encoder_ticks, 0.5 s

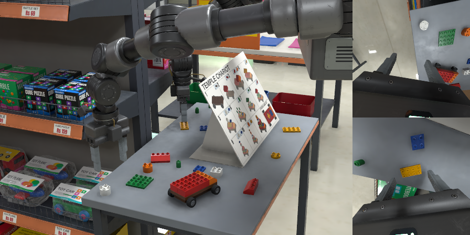R joints 68 47 -108 63 -53 1 99, 515 -489 53, 0 0 -100, -18 98 0, 83. L joints 83 -5 -127 40 -60 22 -77, 640 100 149, 0 0 -100, -65 -76 0, 74. Torso joints 885. Base. Camera 269 1327 788, 14 -92 -38, -99 -13 -4
2825,2580,818,2762,1443,2065,3170,83,2994,1988,601,2503,1371,2301,1175,74,885,0,0,2048

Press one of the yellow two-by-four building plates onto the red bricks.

2779,2540,817,2683,1480,2083,3146,83,2994,1989,602,2506,1371,2299,1176,74,885,0,0,2048
